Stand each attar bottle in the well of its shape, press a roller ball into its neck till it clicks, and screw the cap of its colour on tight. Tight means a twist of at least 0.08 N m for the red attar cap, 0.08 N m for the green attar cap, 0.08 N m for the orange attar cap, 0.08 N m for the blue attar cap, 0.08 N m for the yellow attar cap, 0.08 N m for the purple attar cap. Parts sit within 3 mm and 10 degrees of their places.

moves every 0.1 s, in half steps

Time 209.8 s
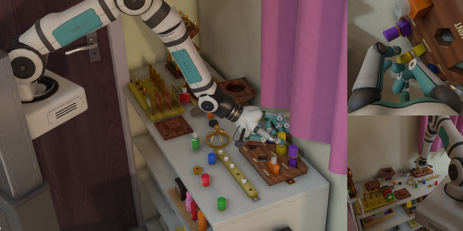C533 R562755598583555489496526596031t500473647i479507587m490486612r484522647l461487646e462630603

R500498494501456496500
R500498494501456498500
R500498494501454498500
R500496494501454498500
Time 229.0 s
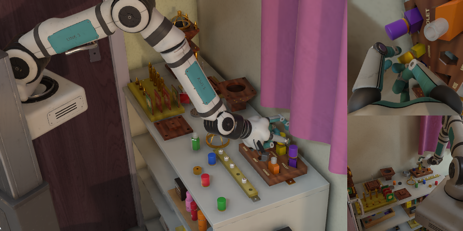C533 R563755597574554539441526576030t500474647i478507587m491486611r485521647l461487646e463634581

R504498495503450497500
R504498495504448495500
R502498494506446494500
R502498494509448492500
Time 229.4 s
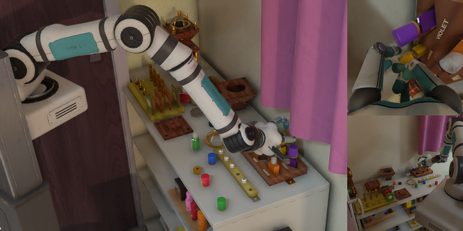C533 R564755597556551566417527550030t500474647i478507587m491486611r485521647l461487646e465645573

R501500496508454494500
R501500498506462496500
R501498498503476497500
R498498499503490499500
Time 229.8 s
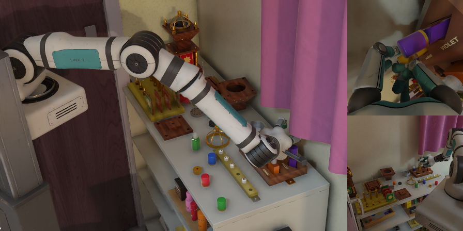C533 R564755596537546581408528526030t500474647i479507587m491486611r485521647l461487646e467660569

hold
R497498501500500500500
hold
hold
